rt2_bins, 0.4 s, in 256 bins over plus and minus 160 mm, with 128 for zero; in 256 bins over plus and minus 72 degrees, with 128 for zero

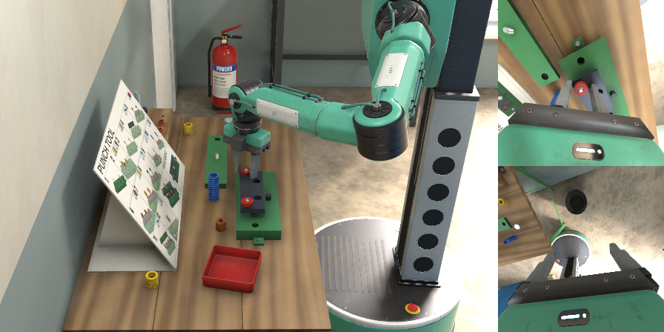R 478 -241 336, 0 0 -100, 0 -100 0, 110. L 447 403 71, 0 0 -100, -86 51 0, 36. Base. Camera 346 1793 962, 6 -84 -53, -100 -8 2

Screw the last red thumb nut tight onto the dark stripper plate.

0 128 128 128 128 128 128 0 128 129 127 128 128 86 254 128 128 128
